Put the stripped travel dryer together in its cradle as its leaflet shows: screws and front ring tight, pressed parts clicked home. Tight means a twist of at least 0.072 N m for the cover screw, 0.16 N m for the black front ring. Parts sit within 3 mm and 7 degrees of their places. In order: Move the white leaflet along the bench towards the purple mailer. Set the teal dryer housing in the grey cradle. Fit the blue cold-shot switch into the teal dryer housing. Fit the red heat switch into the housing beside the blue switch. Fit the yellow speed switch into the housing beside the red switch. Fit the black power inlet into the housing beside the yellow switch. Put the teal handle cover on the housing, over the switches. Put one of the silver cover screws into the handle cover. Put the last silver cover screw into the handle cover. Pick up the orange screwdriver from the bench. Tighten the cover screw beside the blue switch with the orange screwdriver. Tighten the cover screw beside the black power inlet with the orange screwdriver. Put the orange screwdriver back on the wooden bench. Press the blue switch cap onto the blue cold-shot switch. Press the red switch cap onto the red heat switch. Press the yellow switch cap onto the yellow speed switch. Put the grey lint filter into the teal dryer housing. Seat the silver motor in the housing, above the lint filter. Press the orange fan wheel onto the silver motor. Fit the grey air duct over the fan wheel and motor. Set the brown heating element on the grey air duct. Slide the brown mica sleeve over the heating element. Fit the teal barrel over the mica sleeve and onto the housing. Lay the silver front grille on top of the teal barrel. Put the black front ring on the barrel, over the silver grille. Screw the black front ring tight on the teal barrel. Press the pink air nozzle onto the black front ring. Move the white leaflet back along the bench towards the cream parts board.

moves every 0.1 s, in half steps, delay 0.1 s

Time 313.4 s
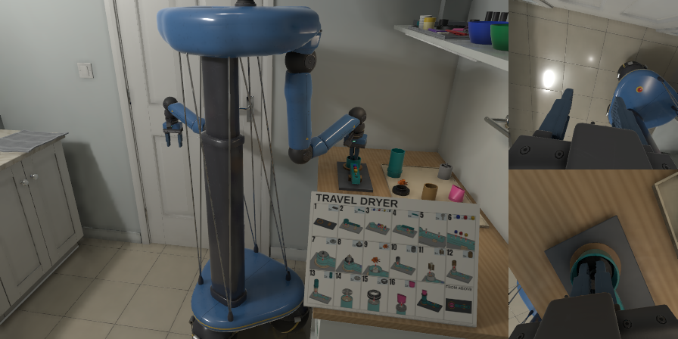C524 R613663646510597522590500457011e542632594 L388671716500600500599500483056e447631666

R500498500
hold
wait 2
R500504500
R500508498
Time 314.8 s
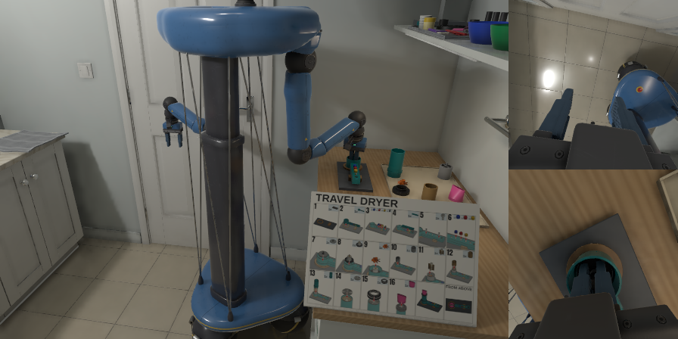C524 R613666646510597523590500457011e541632594 L388671716500600500599500483056e447631666

R500518500
R500516500
R500508500500500500510
R500504500500500500507
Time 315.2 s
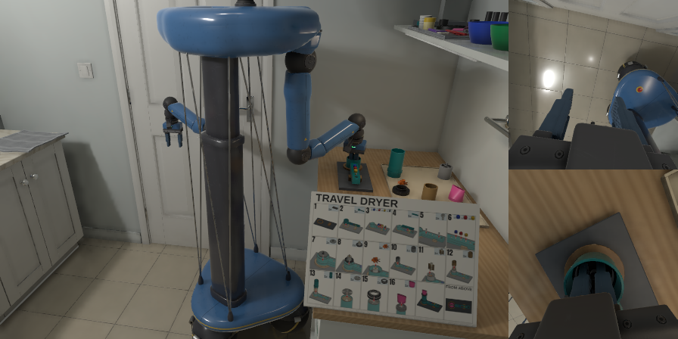C524 R613669646510597522590500457011e540632593 L388671716500600500599500483056e447631666

hold
hold
hold
hold
hold
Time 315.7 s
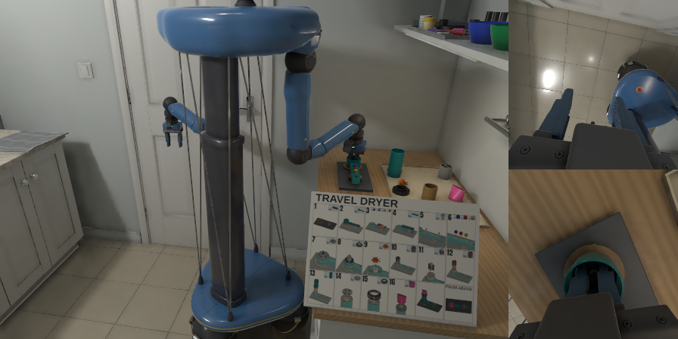C524 R613669646510597523590500457017e540632593 L388671716500600500599500483056e447631666

hold
R500480500
R500456498
R502434498
R505426493
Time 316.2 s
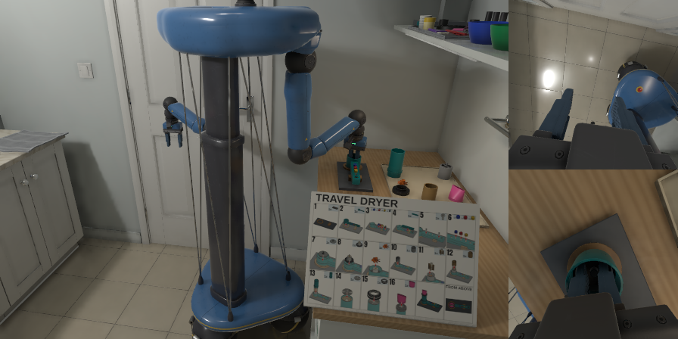C524 R613660645510597522590500457018e542631594 L388671716500600500599500483056e447631666

R518442474502506498500
R531466452502512498526
R550478424502518498500
R563484402505524497500
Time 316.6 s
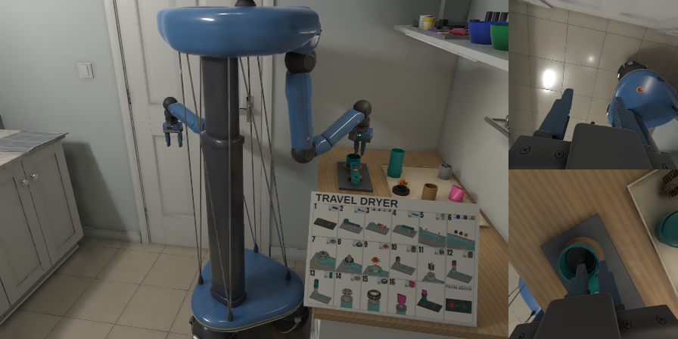C524 R620651635514596523586500450026e546631595 L387671716500600500599500483056e447631666

R569488391505530497500
R571490387505534497500
R571492387503538494500
R571494387503542494500
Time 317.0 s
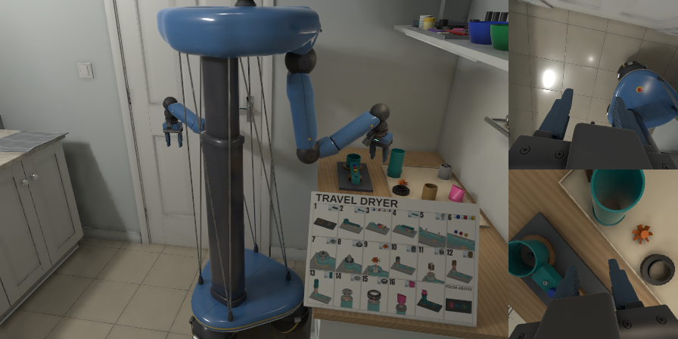C524 R635648611522595523571500430044e552631593 L388671716500600500599500483056e447631666

R571498385503542494500
R572500383503542494500
R571504385503544492500
R571508385503544492500
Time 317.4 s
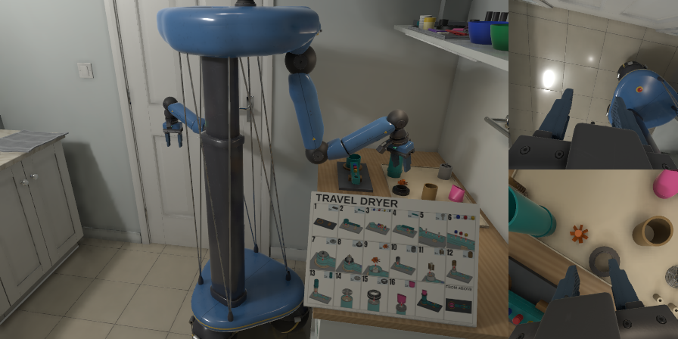C524 R651648585533593517545501411044e561629588 L388671716500600500599500483056e447631666

R571510385501540492500
R572512383499538492500
R569516387499534494500
R567518391501530494500
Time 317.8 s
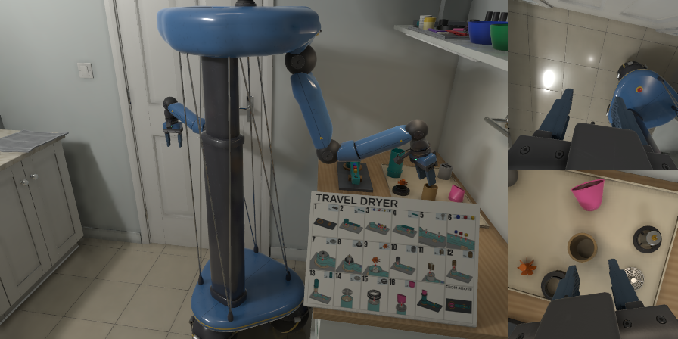C524 R666651560540591508518500402044e571624580 L388671716500600500599500483056e447631666

R559518404499524496500
R548518420499516496500
R534518444499510496500
R521518465498506498500
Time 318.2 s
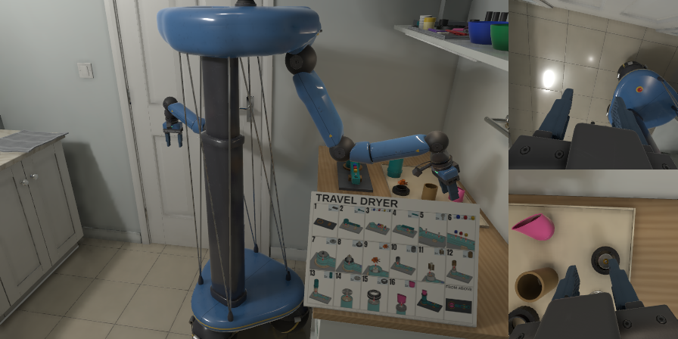C524 R676655543543590503506501400044e579620574 L388671716500600500599500483056e447631666

R513510484
hold
R500500500
hold
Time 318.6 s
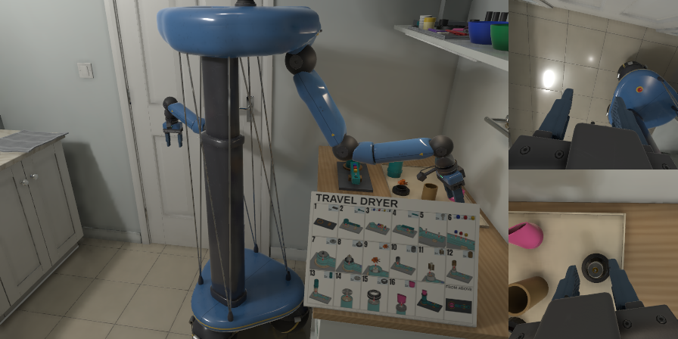C524 R678657540544590502504500400044e581618572 L388671716500600500599500483056e447631666

R500502500
R502518500
R504534501
R502540500
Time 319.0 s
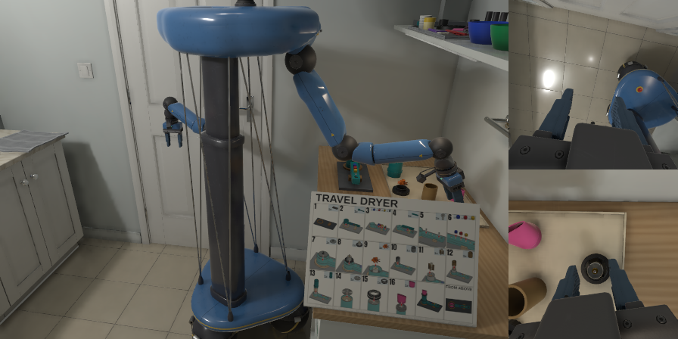C524 R679661540544590502504500400044e581618572 L388671716500600500599500483056e447631666

R500536500
R500526500
R500516500
hold
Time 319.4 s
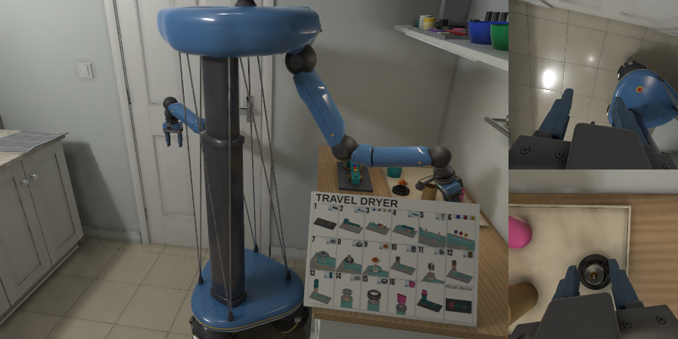C524 R679667540544590502505500400044e580618572 L388671716500600500599500483056e447631666

hold
R500500500500500500460
R500500500500500500460
R500498500500500500460
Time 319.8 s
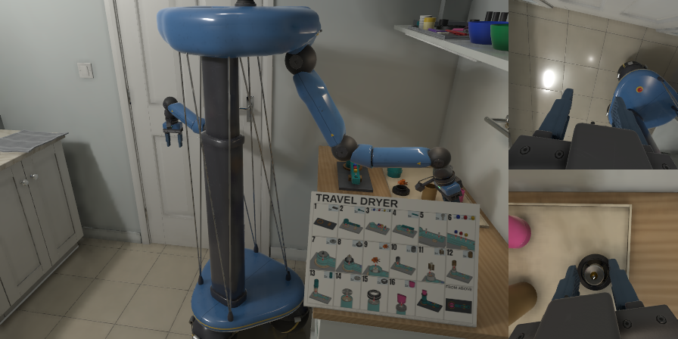C524 R679667540544590502505500400043e580619572 L388671716500600500599500483056e447631666

R500498500500500500460
R500500500500500500472
hold
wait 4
R495474507
